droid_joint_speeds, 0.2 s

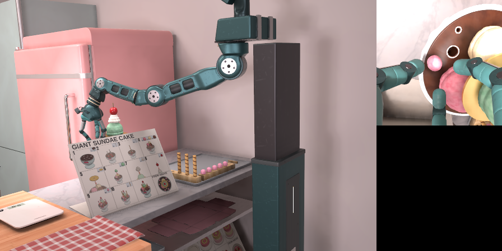R joints -20 65 43 20 -79 130, 679 226 233, 10 -16 -98, -38 -92 11, 42, tips 0 -30 152, 25 15 152, -25 15 152. Torso joints 751. Base. Camera -756 1314 563, 62 -76 -16, -78 -63 -4

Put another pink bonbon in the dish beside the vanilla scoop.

[-0.03, 0.08, 0.48, -0.11, -0.50, 0.24, 0.70, 0.000, 0.000, 0.000, 0.000, 0.000, 0.000, 0.000, 0.000, 0.000, 0.000, 0.000, 0.000, 0.00]
